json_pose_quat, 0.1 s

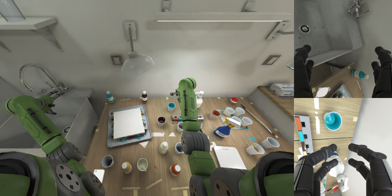R 662 -272 237, 45 -16 -88, 89 19 43, 22, tips 18 -19 146, 18 19 146, -18 19 147, -18 -19 146. L 536 625 311, 64 30 -71, 77 -29 57, 126, tips 18 74 147, 18 -74 147, -18 -74 147, -18 74 147. Base. Head 0 48. Camera 112 1 831, 67 0 -74, 0 -100 0
{"right": {"position": [0.662, -0.272, 0.237], "rotation": [0.230, 0.631, 0.735, 0.092], "gripper": 0.022, "thumb": [0.018, -0.019, 0.146], "index": [0.018, 0.019, 0.146], "middle": [-0.018, 0.019, 0.147], "ring": [-0.018, -0.019, 0.146]}, "left": {"position": [0.536, 0.625, 0.311], "rotation": [0.094, 0.712, 0.589, 0.370], "gripper": 0.126, "thumb": [0.018, 0.074, 0.147], "index": [0.018, -0.074, 0.147], "middle": [-0.018, -0.074, 0.147], "ring": [-0.018, 0.074, 0.147]}, "base": [0.000, 0.000, 0.000], "head": [-0.001, 0.838]}

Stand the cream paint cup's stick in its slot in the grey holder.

{"right": {"position": [0.671, -0.259, 0.245], "rotation": [0.284, 0.614, 0.731, 0.081], "thumb": [0.018, -0.020, 0.146], "index": [0.018, 0.019, 0.147], "middle": [-0.018, 0.019, 0.146]}, "left": {"position": [0.536, 0.626, 0.311]}}
